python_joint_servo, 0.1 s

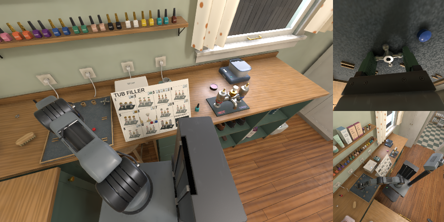R joints 44 68 56 0 56 -4, 497 -416 22, 0 0 -100, -64 -77 0, 65. Torso joints 579. Base. Head -95 52. Camera -66 91 739, -5 -61 -79, -100 9 0
arm.servo_j([0.761, 1.185, 0.975, -0.001, 0.978, -0.071])
arm.gripper.move(0.065)
torso.move(0.579)
base.move(0.000, 0.000, 0.000)
head.move(-1.657, 0.906)

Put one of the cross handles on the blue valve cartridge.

arm.servo_j([0.782, 1.109, 1.046, -0.001, 0.983, -0.079])
arm.gripper.move(0.055)
head.move(-1.654, 0.907)
